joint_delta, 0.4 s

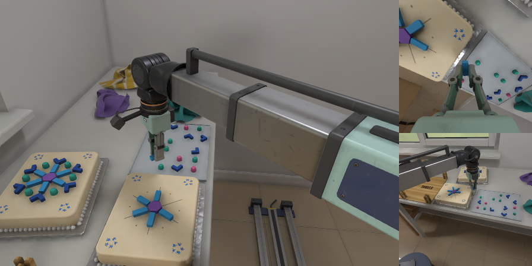R joints -14 89 132 132 0 -89 -79, 754 173 102, 1 0 -100, 100 4 1, 12. Torso joints 698. Base. Camera 208 379 538, 72 -44 -54, -51 -86 3

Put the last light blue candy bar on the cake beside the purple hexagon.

R460500453453503496597497 B500500500
